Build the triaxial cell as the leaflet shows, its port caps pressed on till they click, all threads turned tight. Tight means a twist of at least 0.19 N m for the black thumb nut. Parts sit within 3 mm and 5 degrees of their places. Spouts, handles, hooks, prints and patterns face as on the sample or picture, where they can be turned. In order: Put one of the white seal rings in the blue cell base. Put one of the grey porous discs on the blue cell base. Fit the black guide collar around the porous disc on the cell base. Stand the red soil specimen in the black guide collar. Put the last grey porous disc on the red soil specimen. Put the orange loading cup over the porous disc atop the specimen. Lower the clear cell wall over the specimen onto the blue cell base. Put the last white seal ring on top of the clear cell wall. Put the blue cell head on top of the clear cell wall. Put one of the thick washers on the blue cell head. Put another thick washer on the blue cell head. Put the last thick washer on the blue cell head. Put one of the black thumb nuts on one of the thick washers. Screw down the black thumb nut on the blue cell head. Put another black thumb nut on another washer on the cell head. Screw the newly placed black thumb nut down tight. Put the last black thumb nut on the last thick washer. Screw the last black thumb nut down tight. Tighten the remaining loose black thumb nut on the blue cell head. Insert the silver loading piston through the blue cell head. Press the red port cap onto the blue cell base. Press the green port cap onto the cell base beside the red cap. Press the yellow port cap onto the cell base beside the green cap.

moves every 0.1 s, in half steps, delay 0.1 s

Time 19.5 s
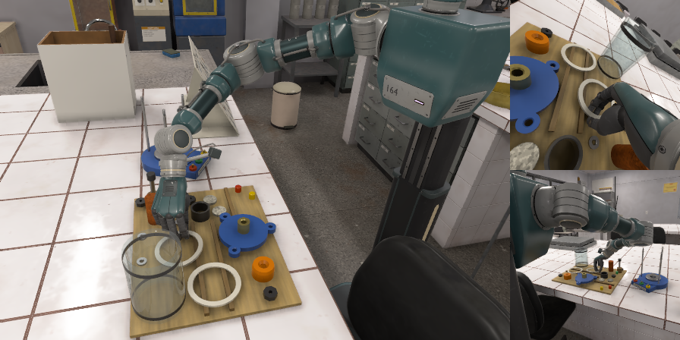C533 R463655413512599499492500400008t515535624i524557626m507558625r490540564l479539558e496578503

Rr500500497
Rl500500498
Rr500500497l500500498
hold
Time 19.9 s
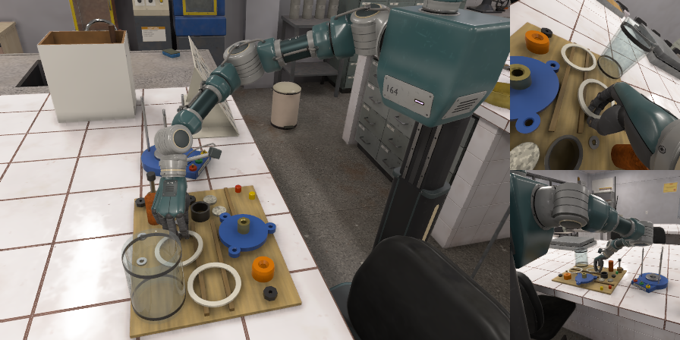C533 R463655413512599499492500400007t515535624i524557626m506558625r490540561l479540555e496578503

R504486499r500501497l500501498
R504466499
R503440498
R503420498i499493497r500501498l500501498
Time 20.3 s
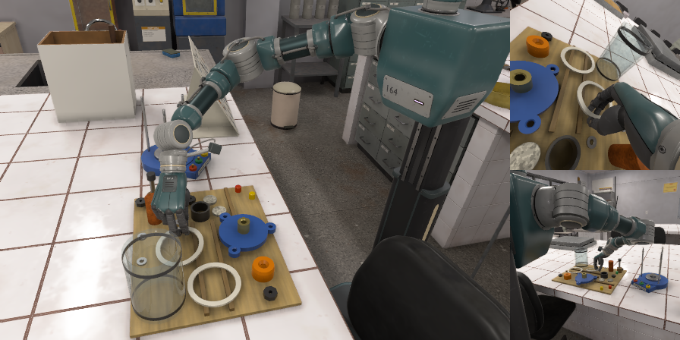C533 R463651413512599499492500400007t515535624i524557626m506558625r490541558l479540553e496576504

R504404499
R504394499e493448520
R501390504500504500500t501508498i499496499m500496499r499502499e495444524
R498392514500512500500
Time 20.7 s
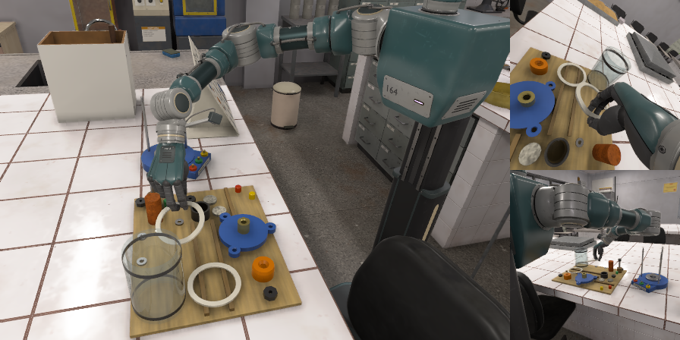C533 R463629413512599499492500400007t515535624i524557625m506558625r490542556l478541551e494567508

R496408525502522499500
R495428536503532500500i499495498m500496498
R493448543503536500500t502509497m500495498
R491464544501538502500t502511497i499494498
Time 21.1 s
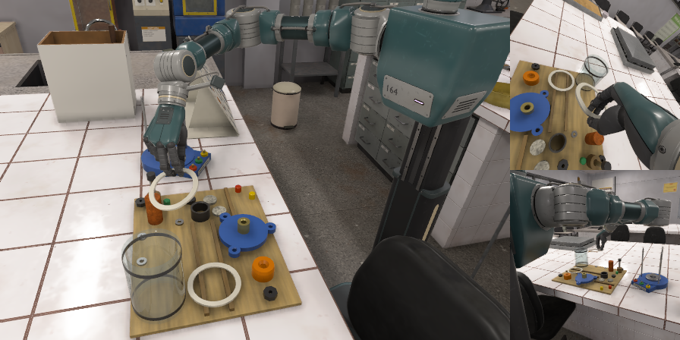C533 R461611419511599498473501404007t515535624i524557626m506558626r490543556l478541551e496557517

R493476543501538502500t502512496m499494497
R493482543503538500500t501510497m499495497
R493486543503538500500t501511496m499494497
R493488543503538500500t501510497m500495498e518484534
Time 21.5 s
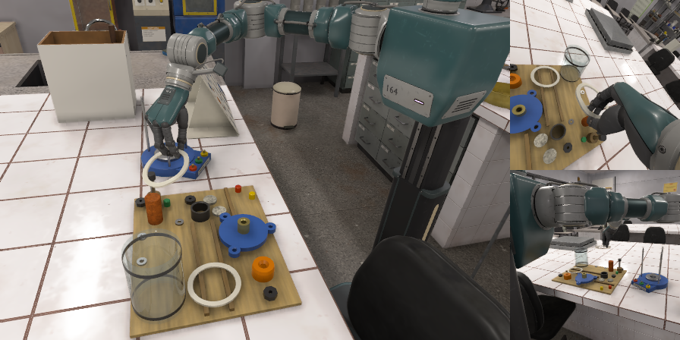C533 R459606429510599496447502415007t515535624i524557626m506558625r490543556l478541551e500553526

R494488545503538500500t501508498i499495499m500496499
R494486545504538502500
R493488543504538502500i499495498m500496498
R493488543503536500500
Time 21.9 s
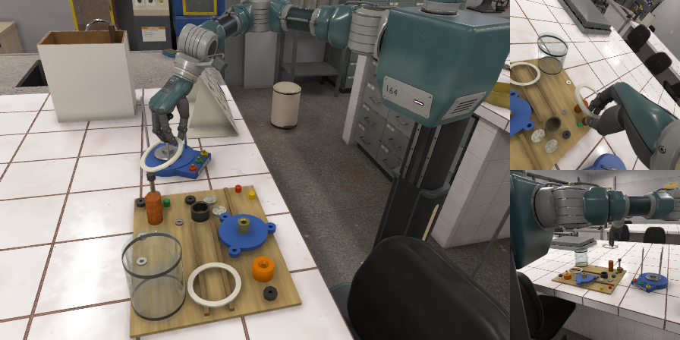C533 R456604439508600496425503434008t515535624i524557626m506558626r490543556l478541551e504550533

R493488543503536500500
R493488543503538500500
R493488543504538502500
R493488543504538502500
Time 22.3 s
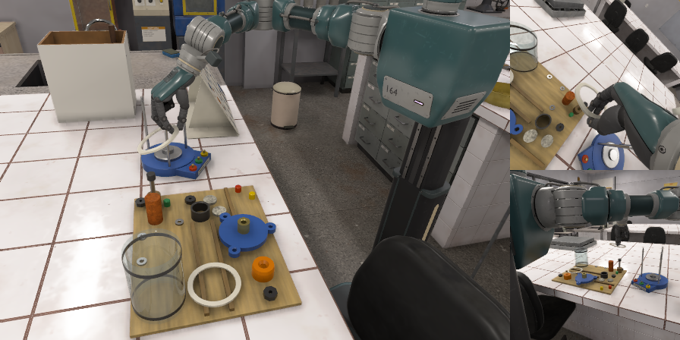C533 R454602449507600495409504458007t515535625i524556625m507558625r490543556l478541551e507550538

R493488543503538500500
R493488543503536500500
R494488545504536502500
R494488545504538502500
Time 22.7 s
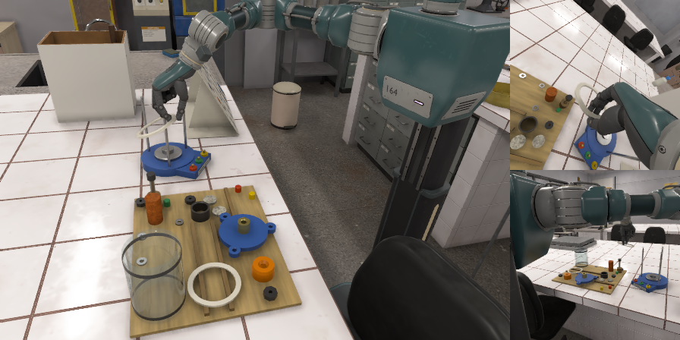C533 R452599459505600496401504485007t515535625i524556625m507558625r490543556l478541551e509549541

R493488543501538502500
R491488542503538500500e508492507
R493488543504538502500e502492503
R493486543504538502500e504496505
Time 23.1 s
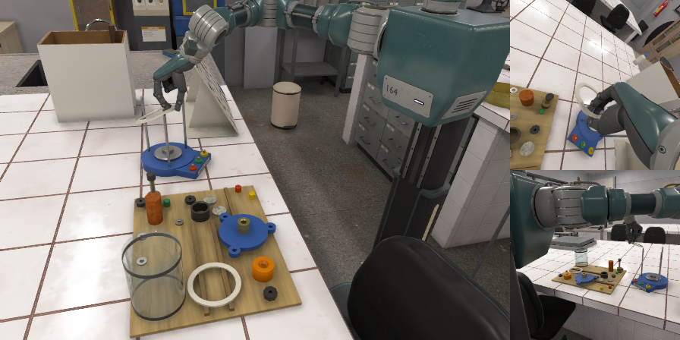C533 R449597469503600496401503514007t515535625i524556625m507558625r490543556l478541551e511549542

R493488543503536500500e502500503
R491490544503536500500t502509497r500500501e501500502
R491494544504538502500e500498500
R493498543504538502500
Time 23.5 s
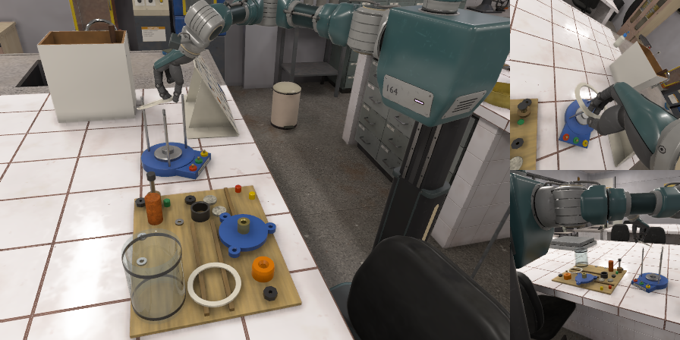C533 R447595479501600497409502541007t515535624i524556625m507558625r490543556l478541551e511548543

R494510542504538502500
R493524543503538500500
R493546538503532500500
R495568526503522500500
